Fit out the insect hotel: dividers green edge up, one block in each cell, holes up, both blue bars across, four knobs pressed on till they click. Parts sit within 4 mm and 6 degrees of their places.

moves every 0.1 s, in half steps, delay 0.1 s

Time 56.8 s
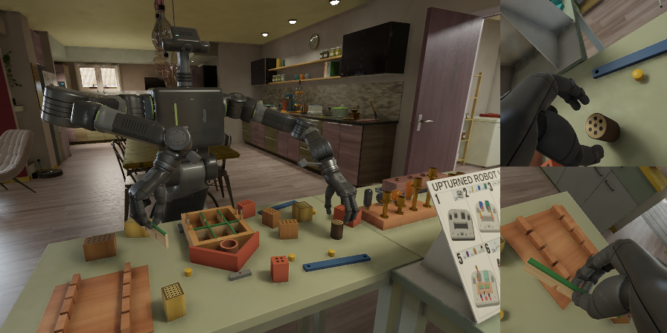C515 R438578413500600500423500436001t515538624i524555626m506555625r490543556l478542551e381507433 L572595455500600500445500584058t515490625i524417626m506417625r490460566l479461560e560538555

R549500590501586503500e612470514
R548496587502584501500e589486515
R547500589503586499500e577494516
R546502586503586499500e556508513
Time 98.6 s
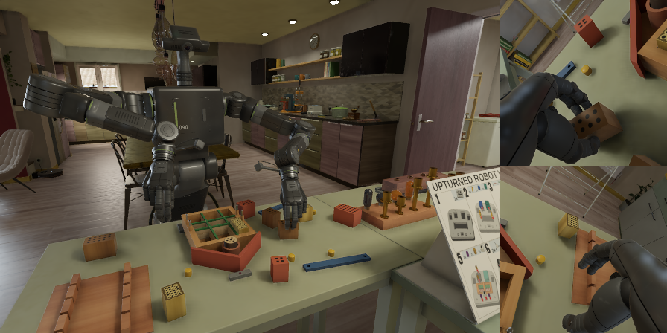C515 R443578427499600500508500400066t515506625i524587626m506587626r490540566l479540559e370500435 L531602456500600500490500599034t515478625i524429626m506429625r490460566l478461559e558542553

Lt500500499i499501500m500505500
Lt500496499i499502499m500501499
Lt501491498i499504499m500502499r500500498l501500499
Lt501485497i499506498m500504498r500500497l501500497
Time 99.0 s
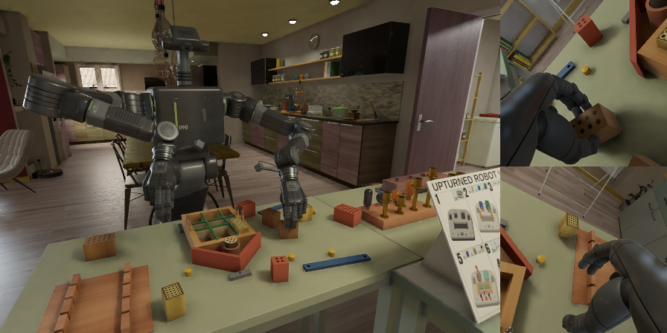C515 R443578427499600500508500400066t515506625i524587626m506587626r490540566l479540559e370500435 L531602456500600500490500599031t515478624i524432625m506431625r490460566l478461559e558542553

Lm500505498r500500497
Li499507498r500500497l501500497
Lr500500497
Lr500500497l501499498
L499496502r500500497l500500498
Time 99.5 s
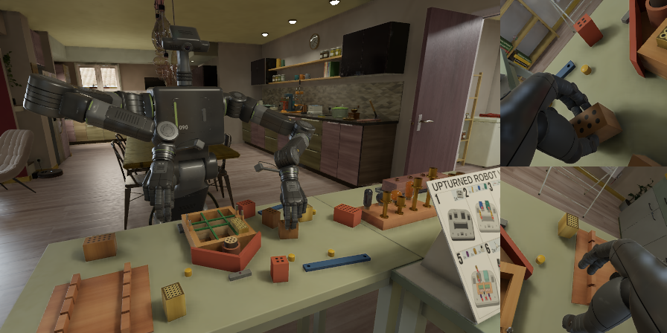C515 R443578427499600500508500400066t515506625i524587626m506587626r490540566l479540559e370500435 L531603456500600500490500599030t515476624i523432625m506431625r490460562l479461555e558542553

L499492502
L496482503500502500500i500507499r500499497l500500498
L486460506500510500500
L469440513500520500500
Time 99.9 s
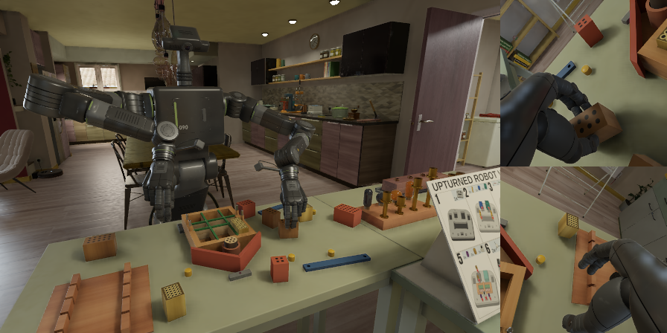C515 R443578427499600500508500400066t515506625i524587626m506587626r490540566l479540559e370500435 L531601456500600500490500600030t515476624i524432625m506431625r491460559l479461553e558542553

L443422525500538500500
L421418536500552500500r499499499l500499499
L406420540500562500500
L400430544500568500500e507464486
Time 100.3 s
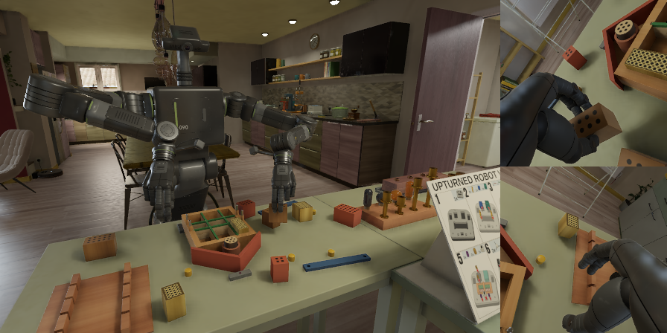C515 R443578427499600500508500400066t515506625i524587626m506587626r490540566l479540559e370500435 L521587460500600500515500599030t515476624i524432626m506431625r490459557l479460552e561535554

L397450544500570500500r500498499l500499500e504474479
L394470545502570501500
L394486545502570501500
L399496545501568503500
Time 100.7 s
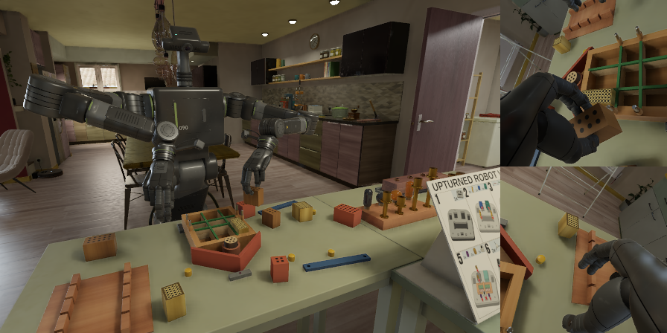C515 R443578427499600500508500400066t515506625i524587626m506587626r490540566l479540559e370500435 L500577469501600500559500580030t515476624i524432626m506431625r490457556l478459551e561530551

L408510541501562503500
L425524534500550500500
L451538522500532500500
L476546512500516500500
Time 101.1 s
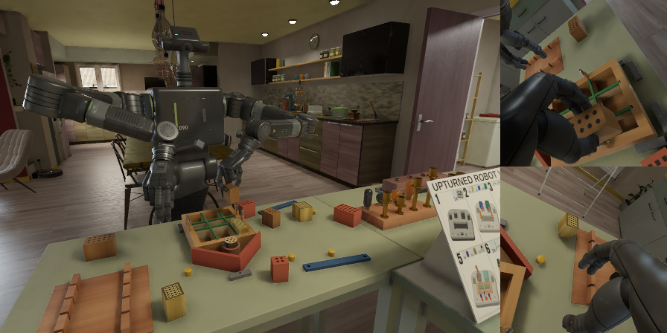C515 R443578427499600500508500400066t515506625i524587626m506587626r490540566l479540559e370500435 L481579477500600500588500547030t515476624i524432626m506431625r490457556l478459551e558533542

L492540507
L498524504499502502500
L499512502
hold
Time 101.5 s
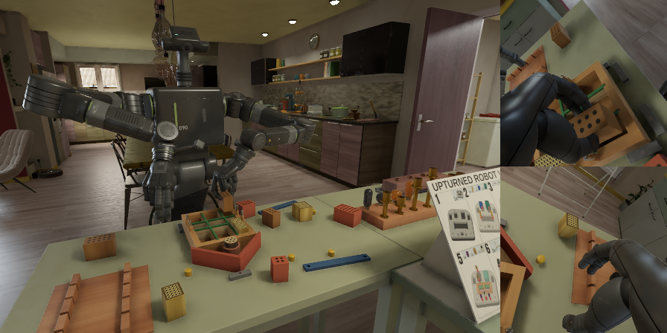C515 R443578427499600500508500400066t515506625i524587626m506587626r490540566l479540559e370500435 L478587479500600500591500540030t515476624i524432626m506431625r490457556l478459551e556538541

L499498502
hold
hold
L499502502502496501500
L499506502502494501500
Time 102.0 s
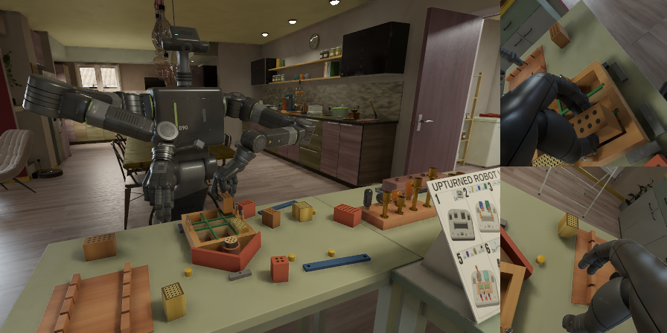C515 R443578427499600500508500400066t515506625i524587626m506587626r490540566l479540559e370500435 L478588479500600500591500540030t515476624i524432626m506431625r490457556l478459551e556538541

L499508502502494501500t502487497
L499508502
L499510502
L498510504
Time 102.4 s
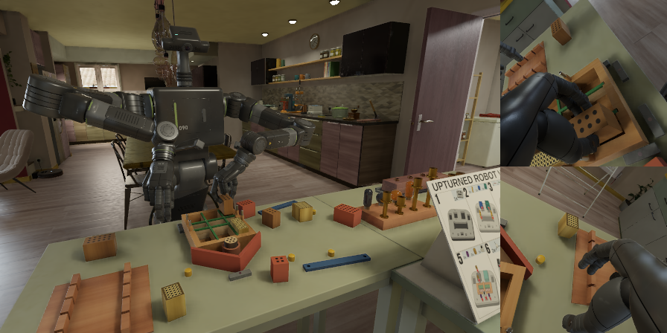C515 R443578427499600500508500400066t515506625i524587626m506587626r490540566l479540559e370500435 L478590479499600501590500544029t515476624i524432626m506431625r490457556l478459551e556539541

L499510502
L499508502e501498498
L499508502
L501508503
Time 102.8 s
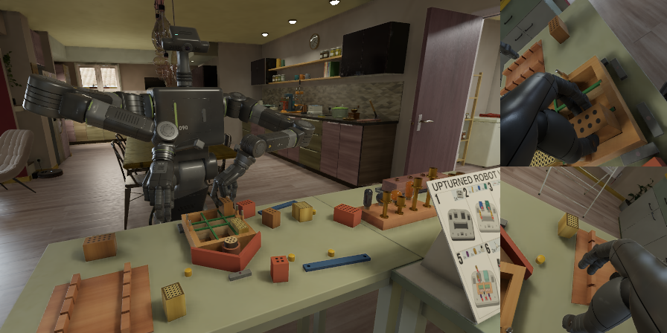C515 R443578427499600500508500400066t515506625i524587626m506587626r490540566l479540559e370500435 L478592479499600501590500544029t515476624i524432626m506431625r490457556l478459551e555540541

L501510503
L499510502
L499510502
L499510502
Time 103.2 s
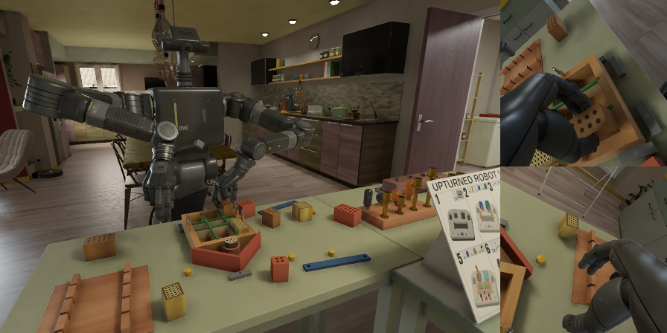C515 R443578427499600500508500400066t515506625i524587626m506587626r490540566l479540559e370500435 L478595479499600501590500544029t515476624i524432626m506431625r490457556l478459551e555541542

L499510502
L499508502
L499508502
L499510502
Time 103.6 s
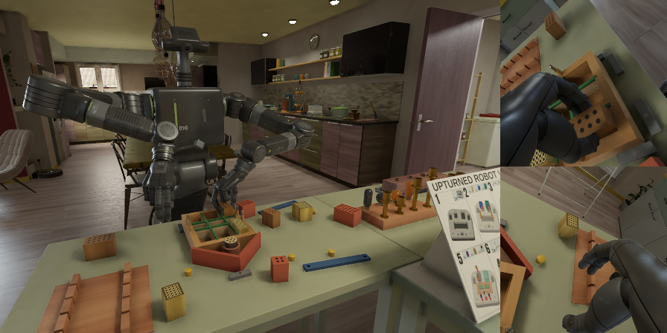C515 R443578427499600500508500400066t515506625i524587626m506587626r490540566l479540559e370500435 L478597479499600501590500544029t515476624i524432626m506431625r490457556l478459551e555542542

L499510502
L501508503
L501504503
hold
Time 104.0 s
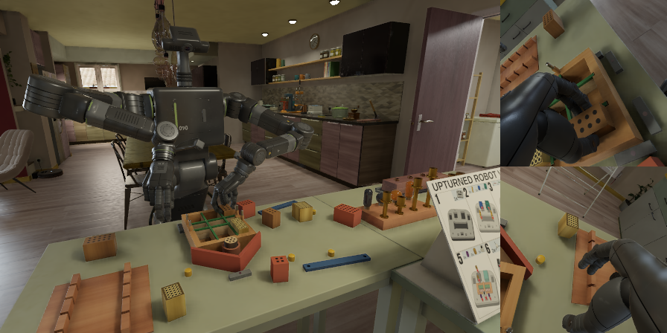C515 R443578427499600500508500400066t515506625i524587626m506587626r490540566l479540559e370500435 L478599479499600501590501544029t515476624i524432626m506431625r490457556l478459551e554543542

hold
R501496498 L499500502t501491498i499506499m500504499
R503494490500498500500 Lt500497500i500502500m500501500
R508492471500492500500 Lt500501500i500499500m500499500
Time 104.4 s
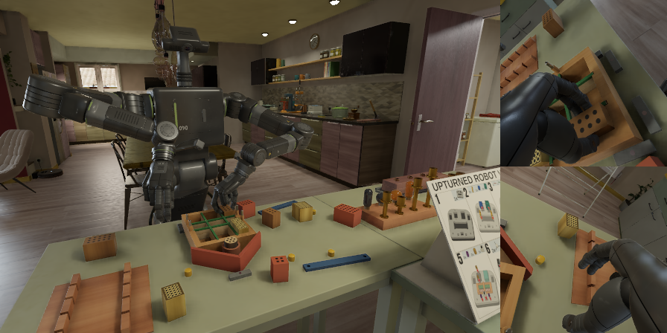C515 R443578426499600500508500400066t515506625i524587626m506587626r490540566l479540559e370500435 L478600479499600501590501544030t515476624i524432626m506431625r490457556l478459551e554543542

R514490451500486500500 Lt500501500i500498500m500499500
R521488432500482500500 Lt500502500i500498500m500498500
R524490420500480500500e502492501 L501496503t500503500i500498500m500498500
R527498415498478499500e507494499 L501484503t500507500i500493500m500494500r500501501l500501501
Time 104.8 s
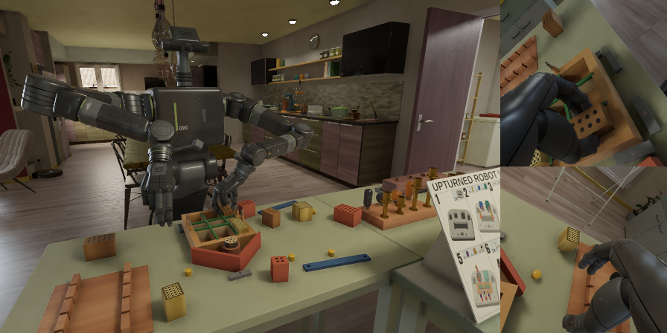C515 R447576415499600500519500402066t515506625i524587626m506587626r490540566l479540559e368499436 L478600479499600501590500544033t515477624i524429626m506429625r490457556l478459551e554543542

R526508417498478499500 L503472504t500512500i500489500m500489500r500501502l501502503
R524526416498478499500 L508468511500498500500t500515500i499485499m500485500r500502506l501502505
R524542416498478499500 L518468522498496499500t500515500i499485499m500485500r500501504
R526556417498478499500 L536478540498490499500r500501506
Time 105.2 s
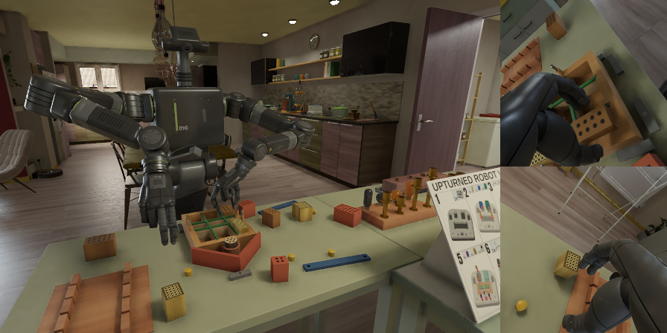C515 R452580396499600500534500406066t515506625i524587626m506587626r490540566l479540559e371500435 L479595480499600501590500545061t515492624i524415625m507415625r490459560l479461555e555541543

R525562419500478500500 L552492557500486500500i500495500r500501505l500500502
R523560427500482500500 L561502566500484500500r500501503
R519554440498484499500 L559506565500484500500r500500502l500500502
R513536462 L546512550498486499500
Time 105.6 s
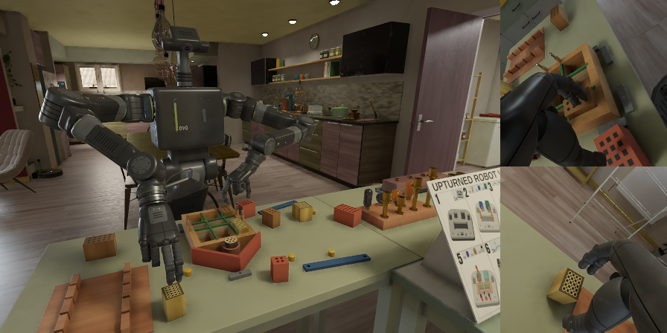C515 R457592380499600500547501412066t515506625i524587626m506587626r490540566l479540559e380508433 L490594491500600500585500553076t515499624i524408625m507408625r490460565l479461558e561538558

R505520482499494497500 L530514533500490500500l500500502
R501508494 L513510518
hold
hold
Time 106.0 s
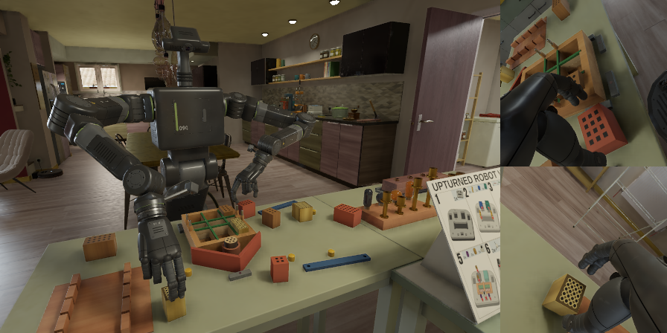C515 R458596376500600500551500414066t515506625i524587626m506587626r490540566l479540559e384513433 L496596497499600500581501558076t515499624i524408625m507408625r490460566l478461560e562535570

L498498499
hold
hold
hold
L500498500
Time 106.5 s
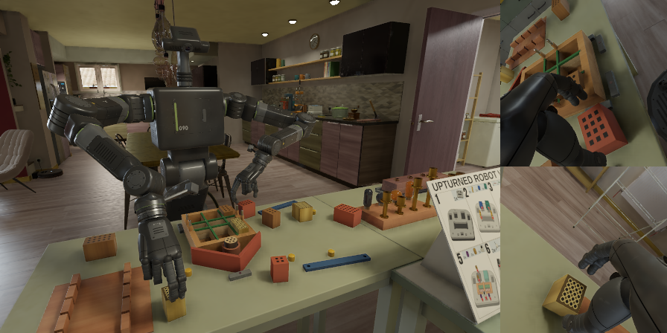C515 R459596376500600500551500414066t515506625i524587626m506587626r490540566l479540559e384513433 L495596497500600500581500558076t515499624i524408625m507408625r490460566l478461560e562535570

hold
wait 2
L499506502t500494500i500506500m500505500
L499512502
L499520502t500494500i500505500m500505500
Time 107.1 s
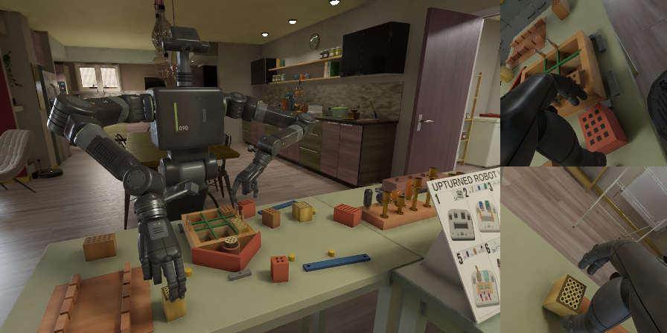C515 R459596376500600500551500414066t515506625i524587626m506587626r490540566l479540559e384513433 L496596497500600500581500558074t515498624i524409625m507409625r490460566l478461560e562535570

L499524502t500495500i500505500m500505500
L498522504t500495500i500505500m500505500e499502497
L498516504t500495500i500505500m500505500
L500508500t500495500i500501500m500501500
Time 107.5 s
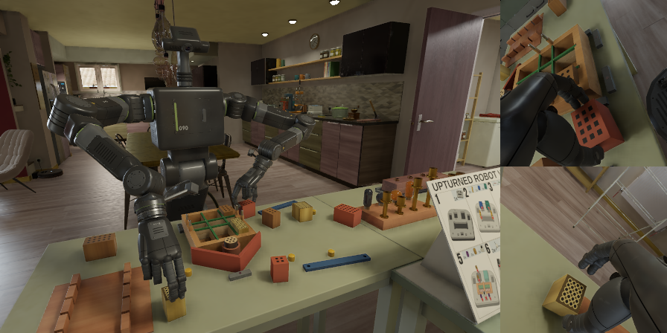C515 R458596376500600500551500414066t515506625i524587626m506587626r490540566l479540559e384513433 L496601497499600500581500558059t515491624i524416625m506416625r490460566l478461560e562537570

Li500502500m500502500
L499500502t500491500i500504500m500504499r500500497l501500498
Lt501487499i499507500m500507499
Lr500500497l501499497
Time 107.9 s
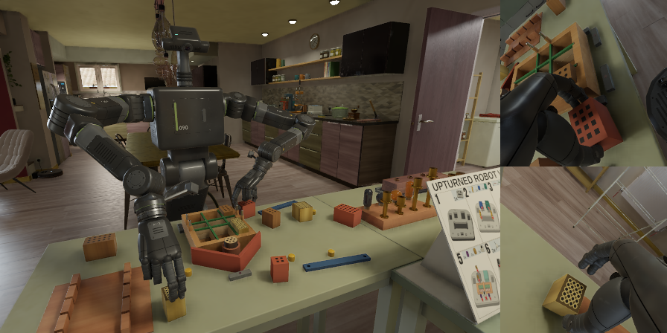C515 R458596376500600500551500414066t515506625i524587626m506587626r490540566l479540559e385513433 L496602497500600500581500558057t515489624i524417625m507417625r490460565l478461559e562537570

Lt501486499i499508500m500507499r500500497
Lr500500497l501500498
Lr500500497l500500498
L499498502
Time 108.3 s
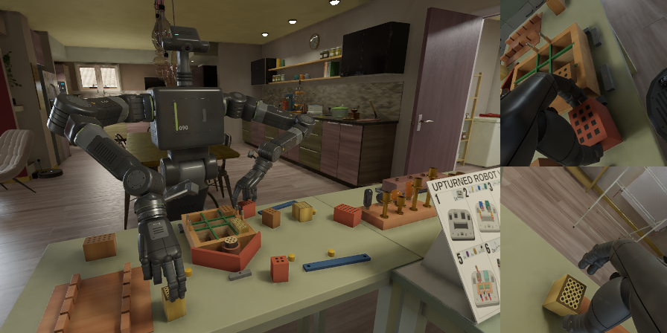C515 R459596376500600500551500414066t515506625i524587626m506587626r490540566l479540559e385513433 L496602497500600500581500558056t515489624i523418626m507418625r490460562l479460556e562537570

L499490502i500507499r500500497l500500498
L499474502
L496448498498496499500r500499498l500499498
L489426495498490499500
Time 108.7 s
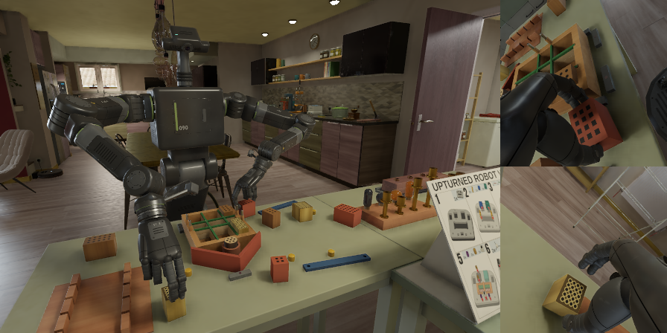C515 R459596376500600500551500414066t515506625i524587626m506587626r490540566l479540559e385513433 L496600497500600500581500558056t515489624i524418625m507418625r490460558l479460554e562536570

L468416479500472500500
L447424467501454498500r499499499l500499499
L429448453501438498500e479542409
L420474446500428500500e456570384
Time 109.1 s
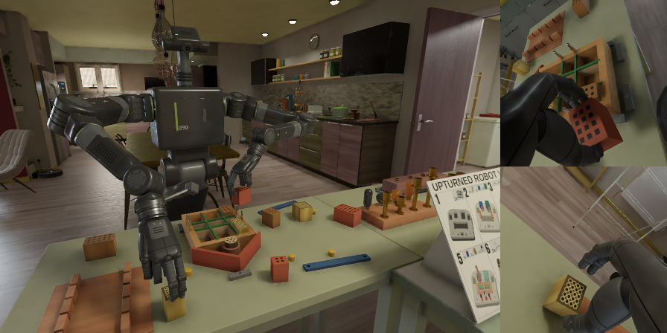C515 R459596376500600500551500414066t515506625i524587626m506587626r490540566l479540559e384513433 L490585493501600500569500572056t515489624i524418625m507418625r490459557l478459552e562534564

L412490440499420502500r500499499l500500499
L410498439499418502500
L410508439500418500500
L409516441500418500500
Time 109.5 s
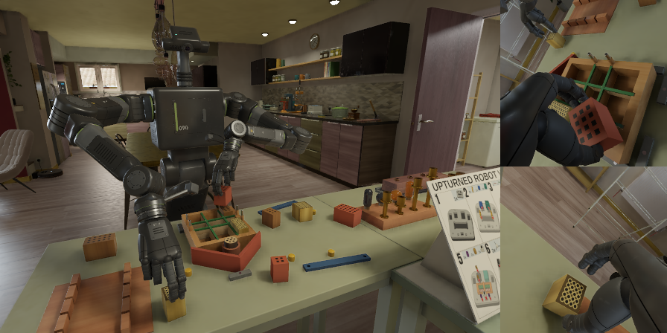C515 R459596376500600500551500414066t515506625i524587626m506587626r490540566l479540559e385513433 L473582481500600500522500598056t515489624i524418625m507418625r490458556l478459551e549550538

L416520449498426499500
L428520457499434497500
L453516474501456498500
L477508488500478500500
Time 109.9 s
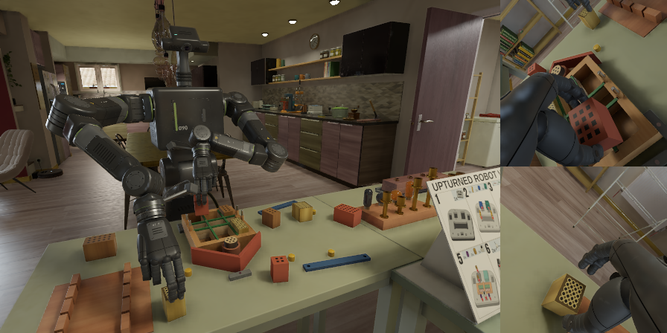C515 R458596375500600500551500414066t515506625i524587626m506587626r490540566l479540559e384513433 L456586469500600500469500595056t515489624i524418625m507418625r490458556l478459551e520562516

L495504497500492500500
hold
hold
hold
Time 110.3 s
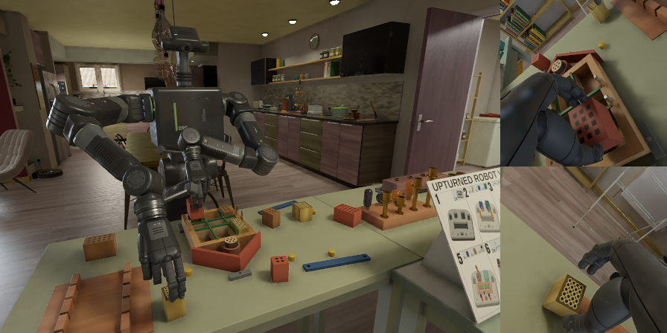C515 R458596376500600500551500414066t515506625i524587626m506587626r490540566l479540559e385513433 L453588467500600500459500591056t515489624i524418625m507418625r490458556l478459551e514564514

hold
L501500503e504494497
L501504503
L501508503
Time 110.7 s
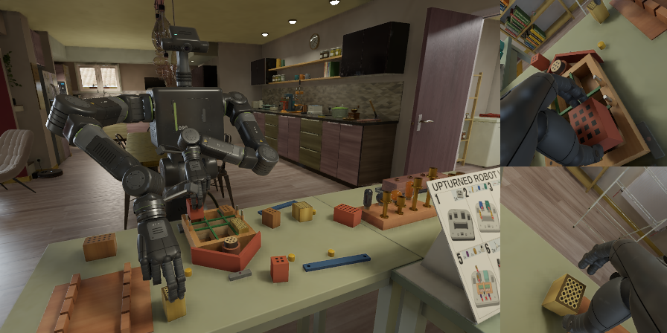C515 R458596376500600500551500414066t515506625i524587626m506587626r490540566l479540559e384513433 L453588467500600500459500591056t515489624i524418625m507418625r490458556l478459551e514563514

L501510503
L501508503499500502500
L501506503
L501506503
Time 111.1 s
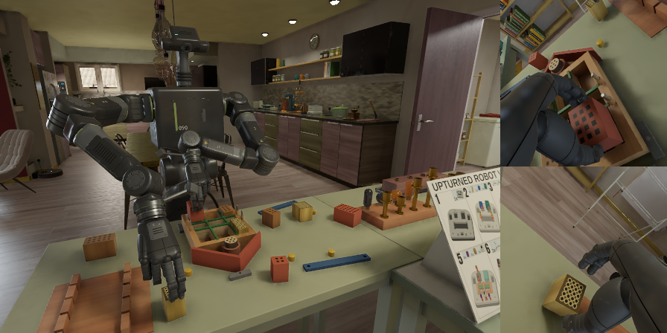C515 R458596376500600500551500414066t515506625i524587626m506587626r490540566l479540559e385513433 L453590467500600500459500591056t515489624i524418625m507418625r490458556l478459551e515564515

L501508503
L501508503
L501508503
L501508503
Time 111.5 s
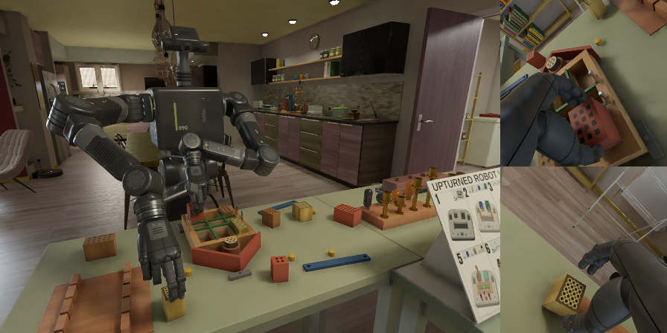C515 R458596376500600500551500414066t515506625i524587626m506587626r490540566l479540559e385513433 L453592467500600500459500591056t515489624i524418625m507418625r490458556l478459551e515565516

L501508503
L501508503
L501508503
L501508503
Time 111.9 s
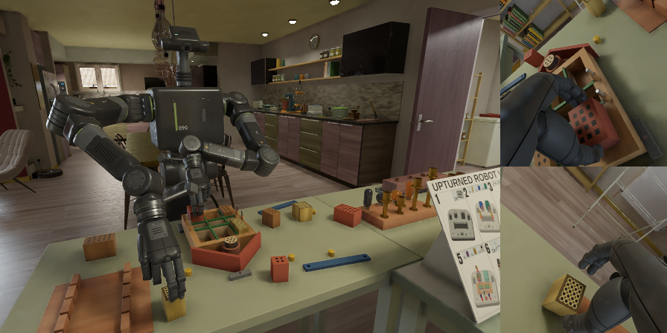C515 R458596376500600500551500414066t515506625i524587626m506587626r490540566l479540559e385513433 L453595467500600500459500591056t515489624i524418625m507418625r490458556l478459551e515565517

L501508503
L501506503
L501506503
L501508503
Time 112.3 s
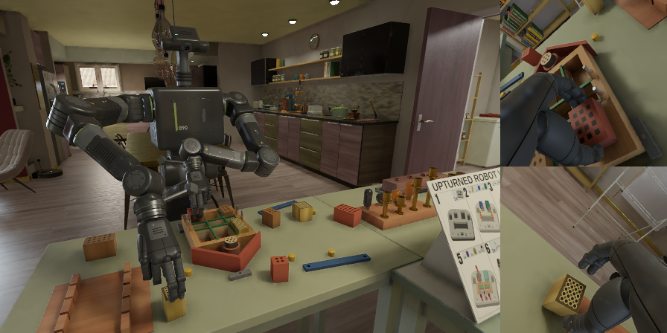C515 R458596376500600500551500414066t515506625i524587626m506587626r490540566l479540559e385513433 L453597467499600500459500591056t515489624i524418625m507418625r490458556l478459551e515566517

L501508503
L501508503
L501506503
L501504503
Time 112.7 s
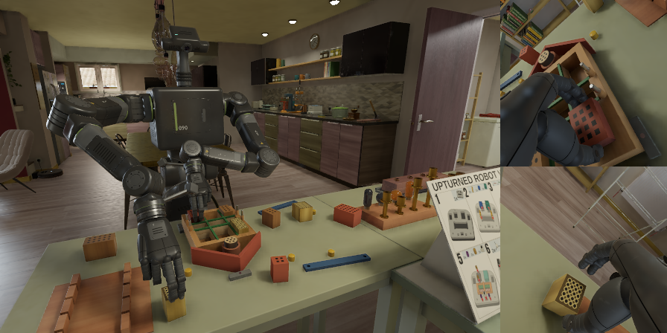C515 R458596376500600500551500414066t515506625i524587626m506587626r490540566l479540559e385513433 L453599467500600500459500591056t515489624i524418625m507418625r490458556l478459551e516567518

hold
hold
R501504503t500501500m500498500 Lt501489499i499505500m499505500
R501510503t500504500i499497500m500495500 L499500502t500496500i500502500m500502500
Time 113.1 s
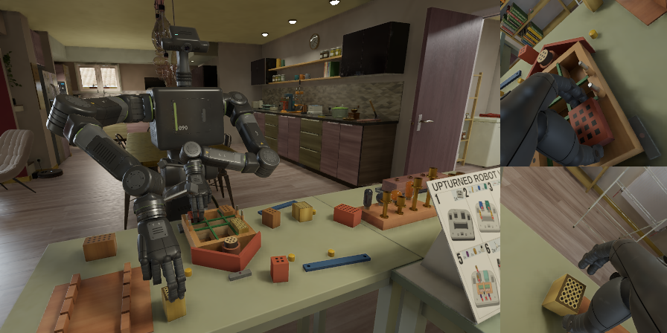C515 R458596376500600500551500414066t515506625i524587626m506587626r490540566l479540559e385513433 L453600467500600500459500591056t515489624i524418625m507418625r490458556l478459551e516567519

R500518504 Lt500501500i500499500m500499500
R500522504t500504500m500495500 Lt500501500i500499500
R502522505499502502500t500504500i500497500m500495500 Lt500501500i500498500m500498500
R503514504m500494500 L501500503t500502500i500497500m500497500
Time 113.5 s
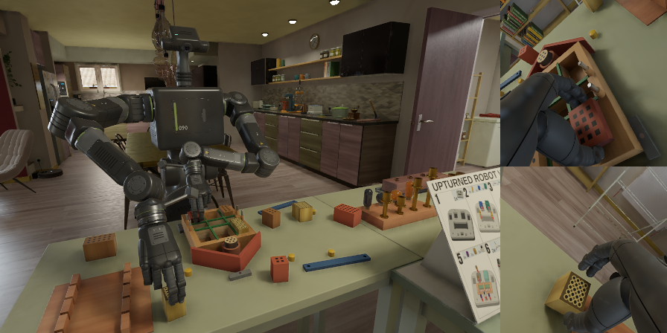C515 R458600376500600500551500414058t515510625i523584626m506582626r490540566l479540559e385515433 L453600467500600500459500591059t515491625i524417625m506417625r490458556l478459551e515567518

R501506503t500504500i500497500m500494500 Lt500505500i500495500m500494500r500500501l500500501
Rt500504500i500496500m500494500 Lt500505500m500492501r500500503l500501504
Rt500504500m500494500 Lt500505500i500497500m500492501r500501503l500501503
Rt500504500i500495500m500494500 Lm500498500r500502507l501502505
